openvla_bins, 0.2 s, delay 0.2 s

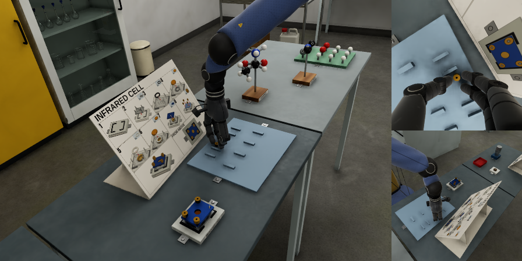R 81 34 1099, 10 82 57, -37 -50 78, 17, tips 0 -20 177, 15 19 178, -15 20 178. Camera 684, -10 -82 -57

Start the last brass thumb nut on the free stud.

128 128 128 128 128 128 13 128 132 128 128 123 128 128 124 128
